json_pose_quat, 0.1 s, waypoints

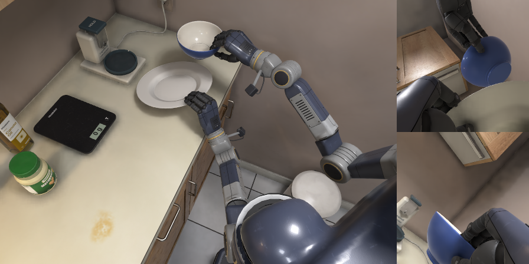R 674 29 199, 71 31 -63, 51 40 76, 4, tips 15 35 124, 21 55 125, 4 52 124, -12 56 122, -27 62 109. L 621 120 77, 94 35 -3, -8 13 -99, 0, tips 16 -36 123, 21 -50 124, 2 -49 124, -13 -48 122, -26 -51 109. Camera 47 369 837, 48 -23 -84, -37 -93 5
{"right": {"position": [0.674, 0.029, 0.199], "rotation": [0.261, 0.429, 0.796, 0.338], "gripper": 0.004, "thumb": [0.015, 0.035, 0.124], "index": [0.021, 0.055, 0.125], "middle": [0.004, 0.052, 0.124], "ring": [-0.012, 0.056, 0.122], "little": [-0.027, 0.062, 0.109]}, "left": {"position": [0.621, 0.120, 0.077], "rotation": [0.599, -0.558, 0.453, -0.352], "gripper": 0.000, "thumb": [0.016, -0.036, 0.123], "index": [0.021, -0.050, 0.124], "middle": [0.002, -0.049, 0.124], "ring": [-0.013, -0.048, 0.122], "little": [-0.026, -0.051, 0.109]}}

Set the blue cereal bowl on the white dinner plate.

{"right": {"position": [0.673, 0.029, 0.201], "rotation": [0.264, 0.430, 0.793, 0.341], "gripper": 0.000, "thumb": [0.015, 0.063, 0.111], "index": [0.020, 0.042, 0.120], "middle": [0.004, 0.047, 0.122], "ring": [-0.012, 0.052, 0.120], "little": [-0.027, 0.061, 0.108]}, "left": {"position": [0.623, 0.119, 0.053], "rotation": [0.536, -0.612, 0.480, -0.327], "thumb": [0.018, -0.069, 0.107], "index": [0.019, -0.028, 0.111], "middle": [0.005, -0.043, 0.120], "ring": [-0.011, -0.042, 0.119], "little": [-0.025, -0.049, 0.108]}}
